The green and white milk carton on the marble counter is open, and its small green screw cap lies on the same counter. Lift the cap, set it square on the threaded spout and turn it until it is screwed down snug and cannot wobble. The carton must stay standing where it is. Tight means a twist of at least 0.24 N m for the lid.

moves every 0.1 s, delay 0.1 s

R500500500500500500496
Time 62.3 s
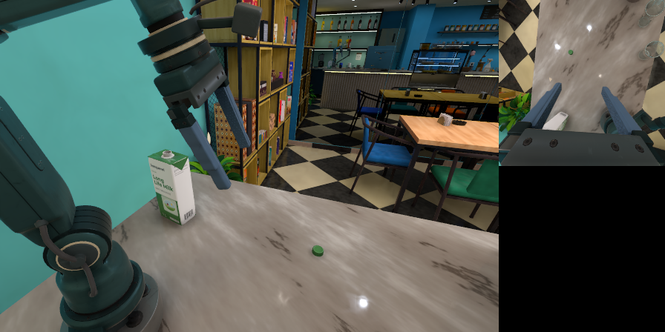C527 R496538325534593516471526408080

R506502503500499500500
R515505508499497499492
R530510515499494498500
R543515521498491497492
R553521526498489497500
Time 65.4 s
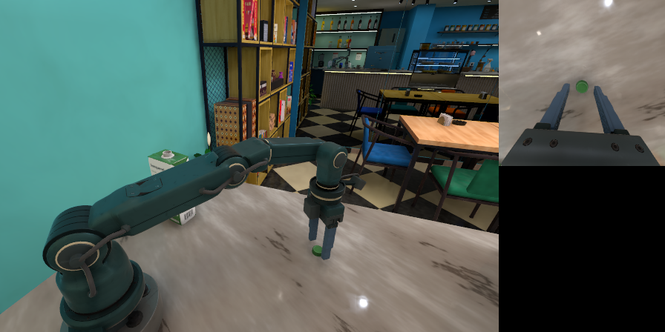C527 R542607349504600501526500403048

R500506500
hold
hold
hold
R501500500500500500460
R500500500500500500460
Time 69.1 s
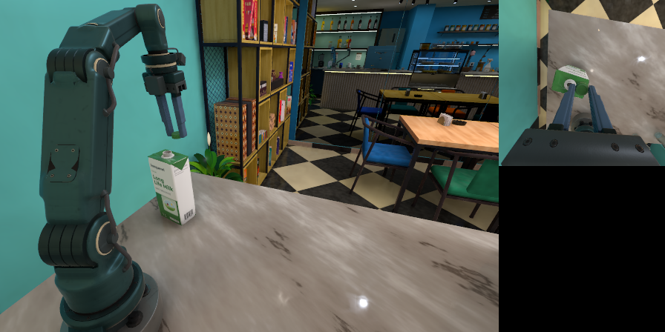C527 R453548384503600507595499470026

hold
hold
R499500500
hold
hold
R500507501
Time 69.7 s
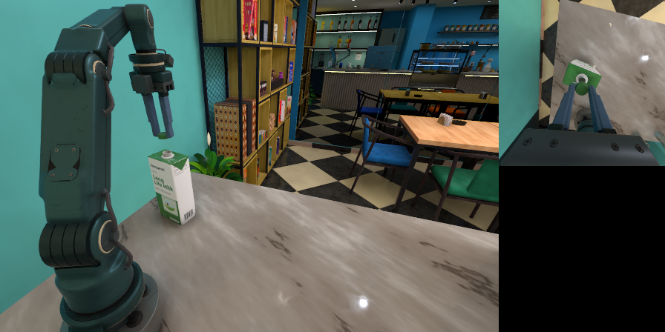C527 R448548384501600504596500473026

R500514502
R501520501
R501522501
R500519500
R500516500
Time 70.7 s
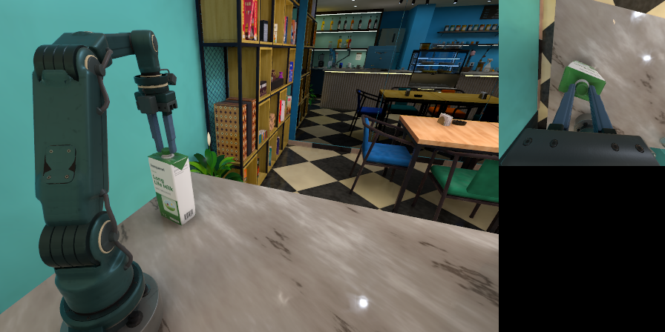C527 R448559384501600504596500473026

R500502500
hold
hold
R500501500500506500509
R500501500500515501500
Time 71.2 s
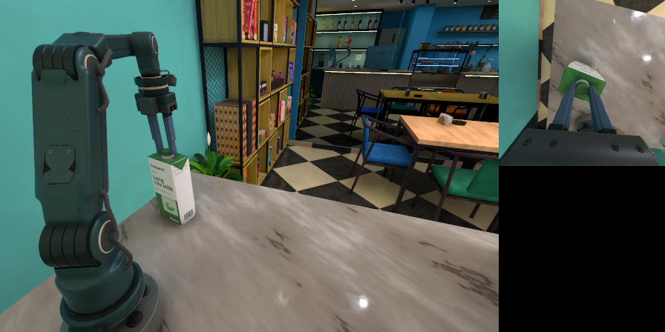C527 R448559384501600504596500472026

R500501500500528501500
R500501500500541502500
R500500500501553502500
R500500500501562503500
R500500500501567503500
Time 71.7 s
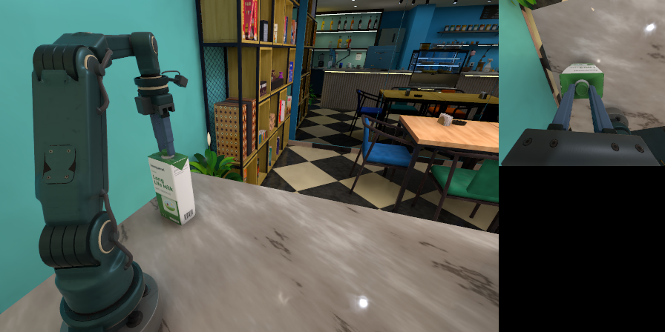C527 R448559384502600504565502424027

R500500500501569504500
R500500501501569504500
R500500501502569503500
R500500501502570503500
R500500500502570502500
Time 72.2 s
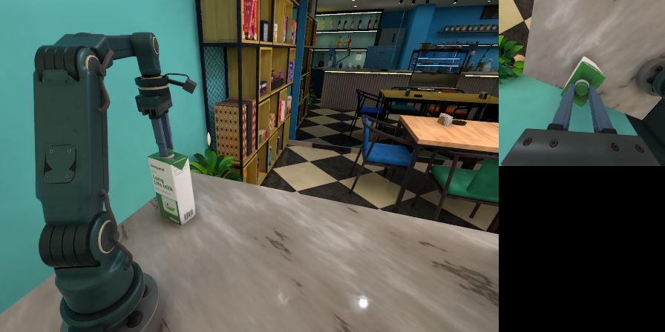C527 R448559384501600504474504404027

R500500500501570503500
R500500500501570503500
R500500500501570503500
R500500500501570503500
R500500500501569503500
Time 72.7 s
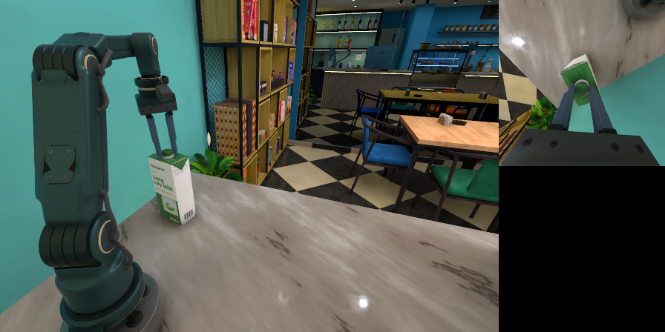C527 R448560384502600504405503469027

R500500500501569504500
R500500500501569504500
R500500500501570504500
R500500500501570504500
R500500500501569503500
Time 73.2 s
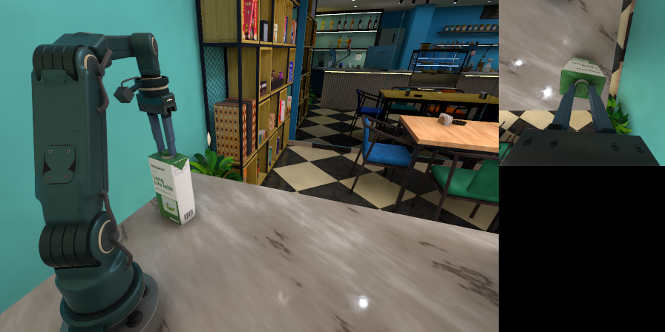C527 R448560384502600504421499562027

R500500500501561503500
R500500500501550503500
R500500501501533502500
hold
hold
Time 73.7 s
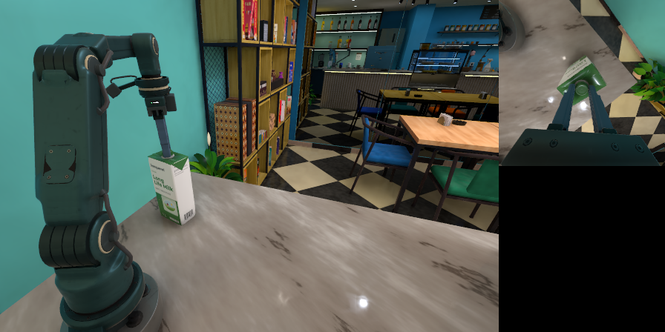C527 R448560384501600504475497597027

hold
R500500500
hold
hold
hold
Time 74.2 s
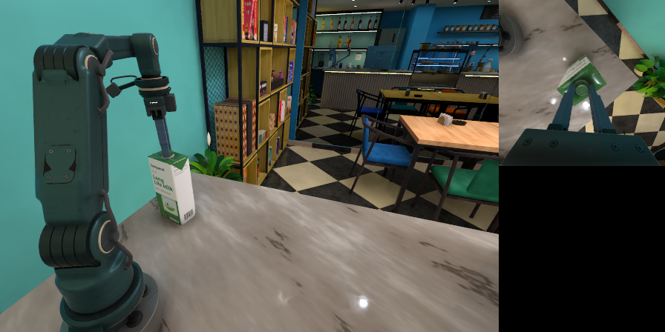C527 R448560384501600504476497597027

R500501500501503500490
R500504500501508500500
R500507500501517501500
R500510500500527501500
R500512500500533502500
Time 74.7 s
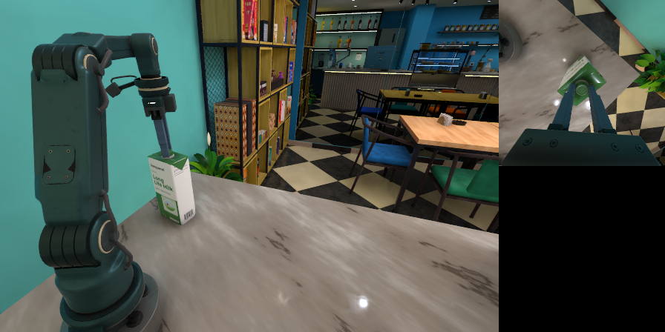C527 R448560384502600504491496600026

R500513500500534502500
R500513500500530502500
R500513500500524502500
R500514500500516501500
hold
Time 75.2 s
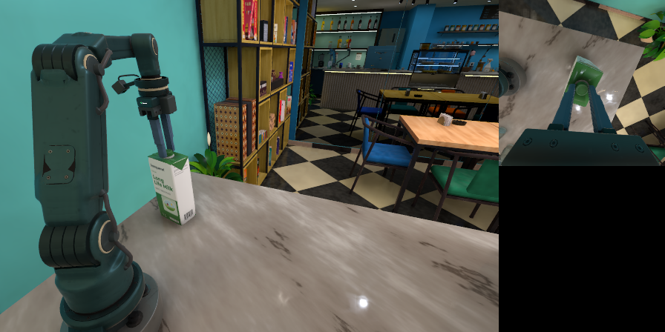C527 R448560384501600505529495596027

hold
R500513500
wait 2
R500508500
R500503500499503500511
R500502500
hold
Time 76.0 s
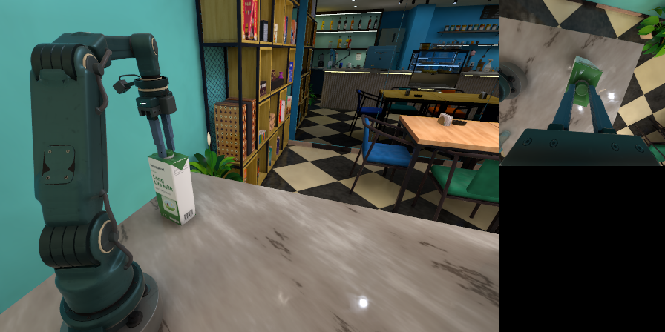C527 R448560384501600504531496595037

R500499500
R500497500500501500511
R500492501502501500500
R500484501504500500500
R500474500510500499500
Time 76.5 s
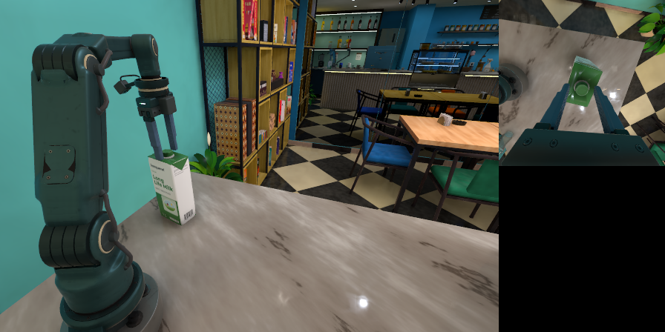C527 R448559384501600505533495594048

R500465499515500499500
R500462498520500499500
R500462499521500499500
R500468500522500498500
R500474501521500498500
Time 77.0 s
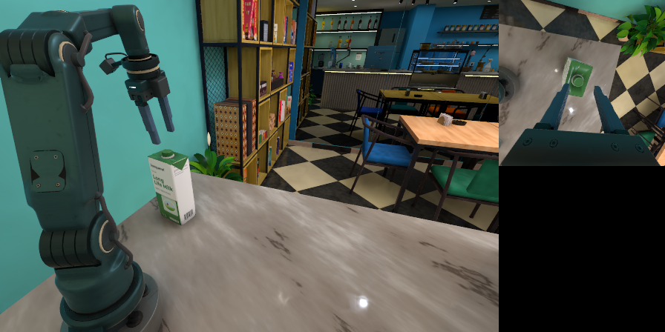C527 R448545384503596528533473590048

R500482502519500498500
R502488502516499499500
hold
R501498501505500500500
hold
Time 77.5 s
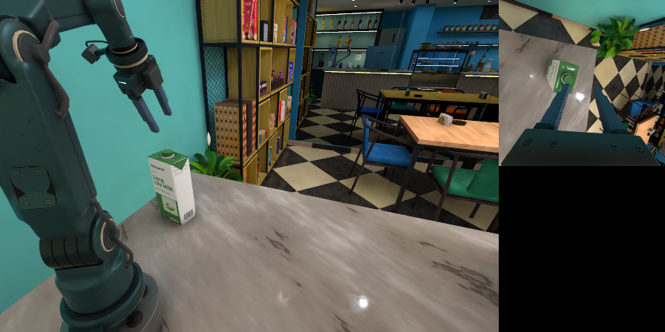C527 R449539385505587549531452582048

R500500500
hold
hold
hold
hold
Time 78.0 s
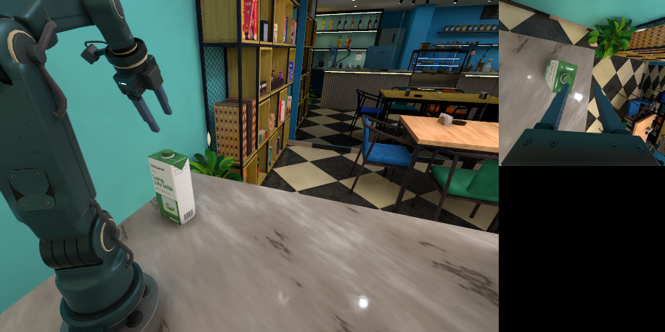C527 R449539385505586550532451581048

hold
hold
hold
hold
hold
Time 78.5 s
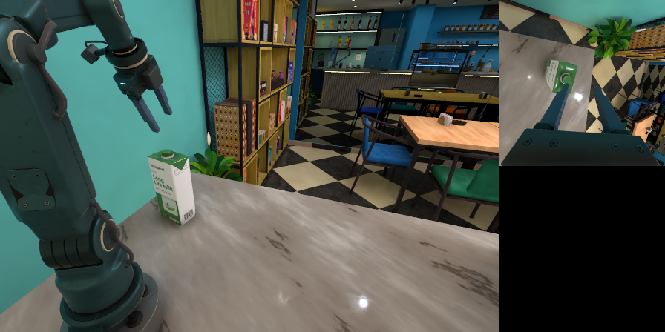C527 R449539385505587550532451581048

done
